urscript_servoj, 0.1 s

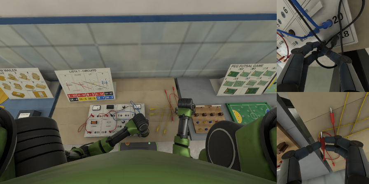R joints 14 -18 116 -34 -90 -91, 347 -338 71, 13 7 -99, 23 97 10, 6, tips 0 -12 128, 12 11 130, -12 11 130. L joints -58 -16 114 21 -96 120, 203 18 65, 6 38 -92, -54 -77 -35, 0, tips 0 2 141, 12 -16 148, -12 0 142. Torso joints 716. Base. Head 0 62. Camera 95 0 905, 47 0 -88, 0 -100 0
servoj([0.2529, -0.3227, 2.0215, -0.5930, -1.5784, -1.5858]) # right
rq_move(242) # right
set_thumb([0.000, -0.012, 0.128]) # right
set_index([0.012, 0.011, 0.130]) # right
set_middle([-0.012, 0.011, 0.130]) # right
servoj([-1.0079, -0.2850, 1.9838, 0.3720, -1.6767, 2.0971]) # left
rq_move(255) # left
set_thumb([0.000, 0.002, 0.141]) # left
set_index([0.012, -0.016, 0.148]) # left
set_middle([-0.012, 0.000, 0.142]) # left
set_torso([0.716])
set_base([0.000, 0.000, 0.0000])
set_head([-0.0004, 1.0821])

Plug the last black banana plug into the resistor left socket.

servoj([0.2980, -0.2755, 2.0767, -0.4470, -1.6664, -1.2816]) # right
rq_move(255) # right
set_thumb([0.000, -0.008, 0.126]) # right
set_index([0.012, 0.008, 0.128]) # right
set_middle([-0.012, 0.007, 0.128]) # right
servoj([-1.0055, -0.2838, 1.9761, 0.3765, -1.6721, 2.0919]) # left
set_thumb([0.000, -0.017, 0.130]) # left
set_index([0.012, 0.013, 0.135]) # left
set_middle([-0.012, 0.012, 0.136]) # left
set_base([0.000, 0.000, -0.0004])
